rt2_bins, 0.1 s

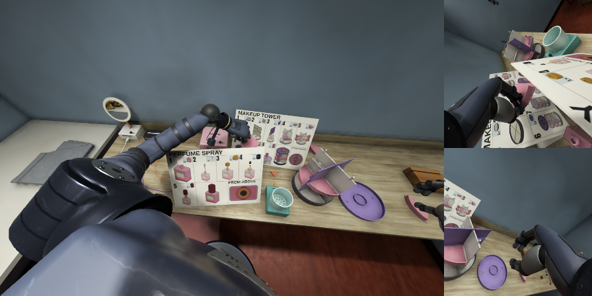R 530 -330 362, 42 3 -91, 90 9 42, 22, tips 15 28 125, 23 65 125, 6 65 126, -10 40 66, -21 39 60. L 555 224 233, 39 3 -92, -32 94 -11, 0, tips 15 -40 124, 24 -54 125, 6 -53 125, -10 -43 56, -22 -41 51. Base. Head 34 51. Camera 113 42 759, 52 34 -78, 55 -83 0

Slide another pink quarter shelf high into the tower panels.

0 128 128 128 128 128 128 196 128 128 128 128 128 128 128 128 128 128 128 128 128 128 128 133 111 128 127 128 126 255 128 128 128 128 128 128 128 128 128 128 128 128 128 128 128 128 128 128 128 128
